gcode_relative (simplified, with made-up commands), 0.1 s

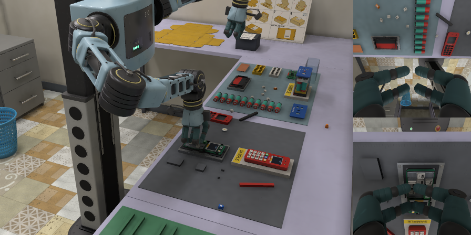R 370 -115 831, 11 0 -99, 0 100 0, 3, tips 19 -9 109, 19 9 109, -19 7 108, -19 -7 108. L 350 338 1050, -12 0 -99, 0 -100 0, 7, tips 19 12 109, 19 -12 109, -19 -12 109, -19 12 109. Base. Camera 713 -1099 1492, -34 81 -48, 92 39 0

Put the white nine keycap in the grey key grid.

T1 G91 G1 X0.3 Y0.2 Z-1.8 A0.0 B0.0 C0.0 S0.0
T2 G91 G1 X0.0 Y0.0 Z0.0 A0.0 B0.0 C0.0 S7.3
